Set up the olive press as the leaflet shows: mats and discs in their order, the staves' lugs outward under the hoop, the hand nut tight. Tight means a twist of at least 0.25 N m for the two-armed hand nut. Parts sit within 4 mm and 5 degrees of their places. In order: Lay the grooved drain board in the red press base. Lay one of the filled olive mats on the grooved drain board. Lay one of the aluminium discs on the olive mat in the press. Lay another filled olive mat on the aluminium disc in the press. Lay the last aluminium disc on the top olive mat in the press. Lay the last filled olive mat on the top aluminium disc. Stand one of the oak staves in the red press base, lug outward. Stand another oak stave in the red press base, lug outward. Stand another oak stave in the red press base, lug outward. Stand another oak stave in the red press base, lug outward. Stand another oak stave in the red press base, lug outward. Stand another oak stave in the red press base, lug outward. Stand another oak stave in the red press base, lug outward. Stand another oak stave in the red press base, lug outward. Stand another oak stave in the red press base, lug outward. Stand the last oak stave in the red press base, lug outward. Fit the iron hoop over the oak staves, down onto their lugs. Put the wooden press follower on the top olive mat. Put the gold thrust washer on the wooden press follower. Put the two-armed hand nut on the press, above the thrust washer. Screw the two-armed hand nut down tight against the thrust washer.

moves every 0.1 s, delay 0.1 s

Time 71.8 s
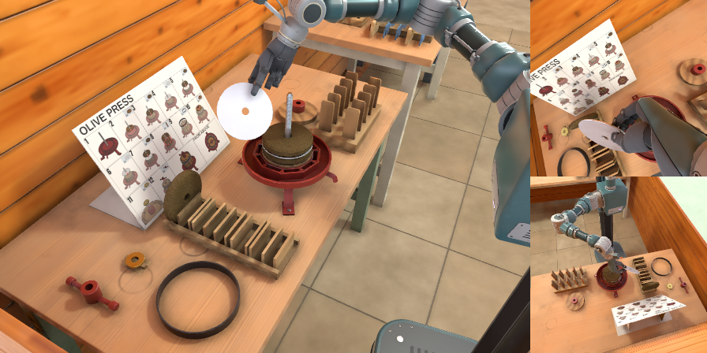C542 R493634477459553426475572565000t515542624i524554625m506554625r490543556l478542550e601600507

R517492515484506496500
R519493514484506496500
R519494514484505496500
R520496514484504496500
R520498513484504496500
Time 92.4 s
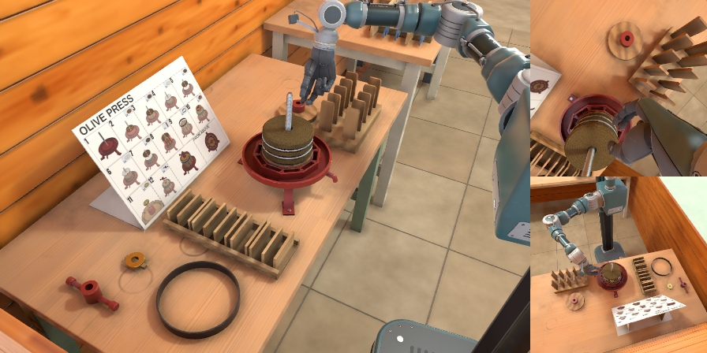C542 R525653504461560430529580552028t515525624i524568626m506568625r490540566l479539559e619610513

R501455501
R501461500
R501471499
R500481498
R500491498
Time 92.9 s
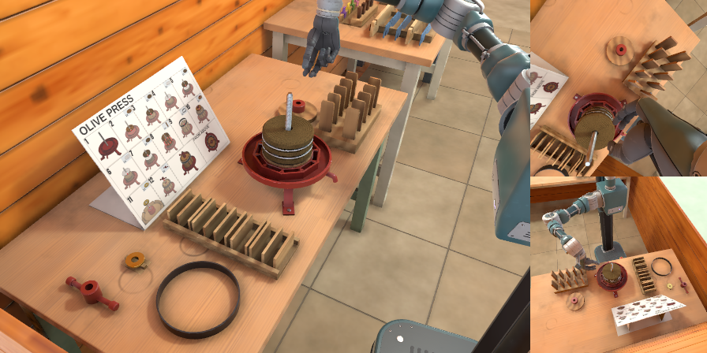C542 R525635504461562431530579554028t515525624i524568626m506568625r490540566l479539559e616605512

hold
hold
hold
B500499496
B501497486
B502494470
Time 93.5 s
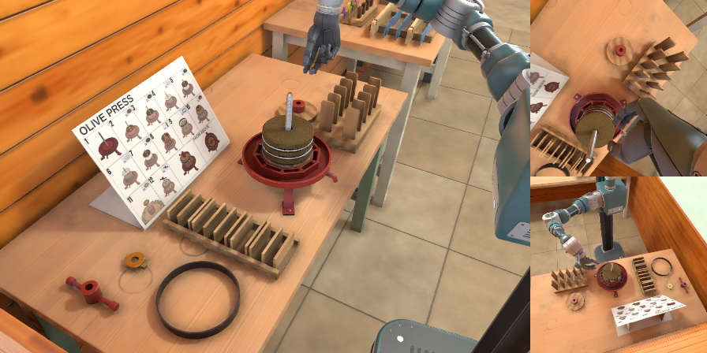C542 R528634507460562432531579553028t515525624i524568626m506568625r490540566l479539559e618604513

B503490455
B504487442
B504484433
B505483427
B505483426
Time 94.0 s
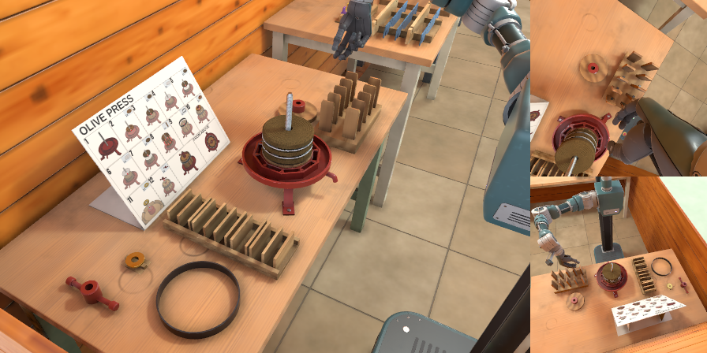C542 R556635532447561441541579546028t515525624i524568626m506568625r490540566l479539559e646605519

B504484429
B503485435
B503488444
B503491457
R499499498500500499500 B502494472
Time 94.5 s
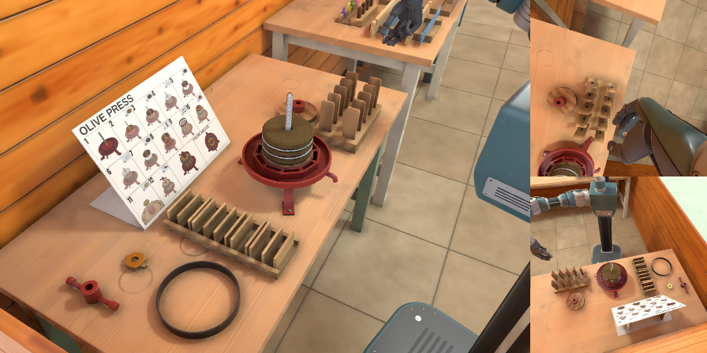C542 R591634552435561455550579536028t515525624i524568626m506568625r490540566l479539559e676604519

B501497487
hold
hold
hold
hold
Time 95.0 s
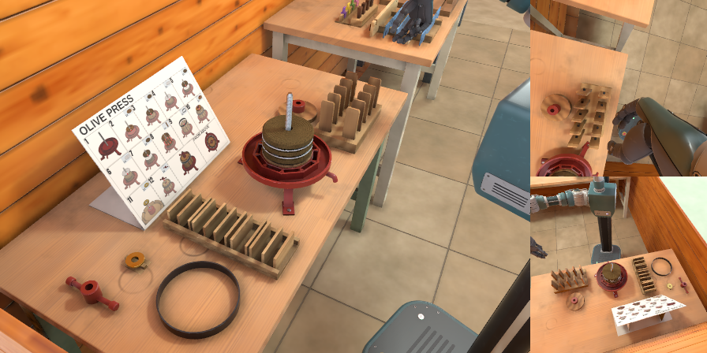C542 R594634554435562456551579534028t515525624i524568626m506568625r490540566l479539559e679604519

hold
R499500498502499501500t500501500i500499500m500499500
R497501497504497501500
R496502495506494502500
R494502494509492503500
